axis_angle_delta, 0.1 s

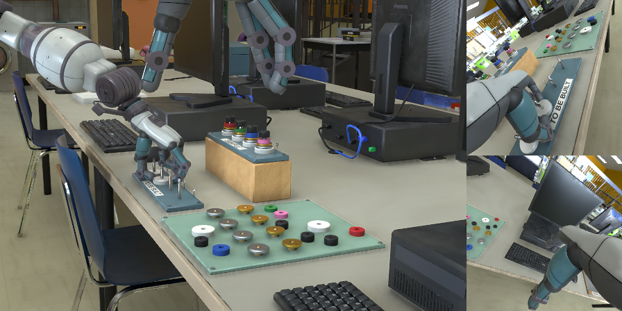R 585 -420 342, 0 0 -100, 100 0 0, 119, tips 21 -14 152, 30 130 154, 6 130 155. L 594 346 5, 3 -1 -100, -85 52 -4, 23, tips 24 -29 133, 25 -88 136, 9 -56 79. Base. Camera 459 -1159 428, 19 95 -23, 98 -20 1

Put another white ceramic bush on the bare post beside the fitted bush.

left position: 0.0 0.0 0.5; gripper: 2.4; thumb: 0.0 0.0 0.0; index: 0.0 0.0 0.0; middle: 0.0 0.0 0.0
base: 0.0 0.0 0.0
